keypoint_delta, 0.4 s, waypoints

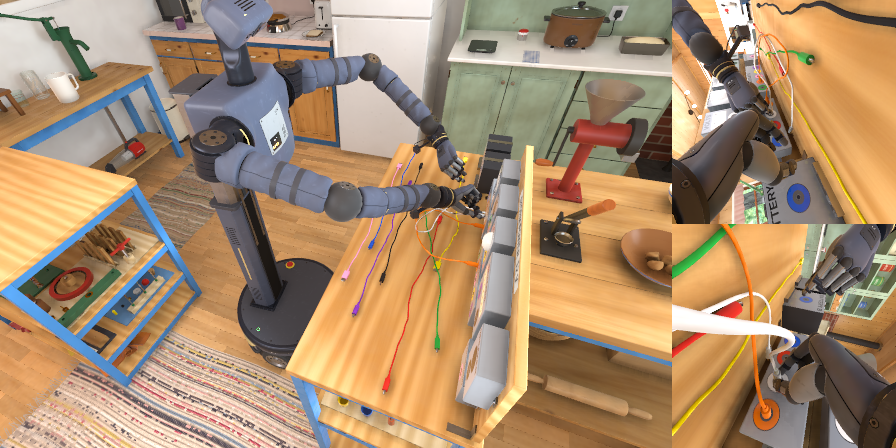R 402 772 801, 78 55 -31, 37 0 93, 0, tips 15 35 124, 17 55 125, 7 45 63, -10 43 56, -22 41 51. L 402 772 995, 76 57 -31, 38 0 93, 13, tips 15 -27 124, 15 -67 125, 7 -44 74, -10 -40 66, -21 -39 60. Base. Camera 1691, -5 70 71, 100 7 0

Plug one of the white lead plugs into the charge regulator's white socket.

R508501494499500500499500499t507524490i503478490m500500501r500500500l500500501 L501501499500501501500501501t500500500i500500500m500500500r500500499l500500500 B500500500
